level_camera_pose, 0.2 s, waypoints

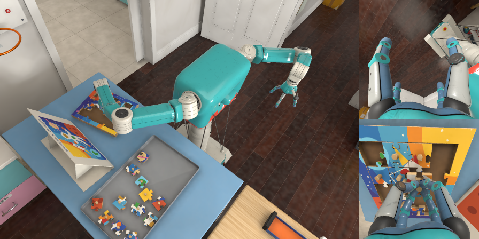R -359 1202 897, -1 100 1, -94 -1 -35, 7, tips 0 -10 123, 10 0 123, 0 11 123, -11 0 123. L 632 1066 917, 0 100 0, -65 0 -76, 126, tips 0 73 123, 73 0 123, 0 -73 123, -73 0 123. Base. Camera 1277, 4 82 58, 100 -5 0
R410800474499600501406499465007t500500500i500500500m500500500r500500500 L658766479500600500435500424126t500500500i500500500m500500500r500500500 B500500500

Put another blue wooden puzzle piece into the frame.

R410801474499600500406499466000t500508496i489500494m500488493r512500494
